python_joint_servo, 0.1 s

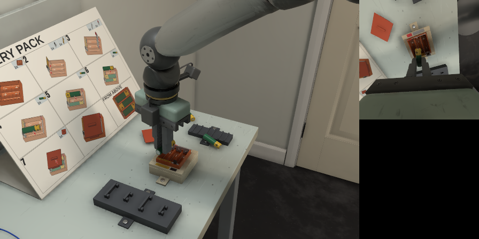R joints -18 35 -22 95 16 53 93, 588 19 881, 1 1 -100, -97 24 -1, 13. Torso joints 451. Camera 272 576 1387, 37 -74 -57, -90 -44 0
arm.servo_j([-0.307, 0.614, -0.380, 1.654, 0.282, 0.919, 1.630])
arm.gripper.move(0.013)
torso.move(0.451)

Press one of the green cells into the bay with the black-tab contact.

arm.servo_j([-0.273, 0.569, -0.351, 1.743, 0.242, 0.870, 1.461])
arm.gripper.move(0.000)
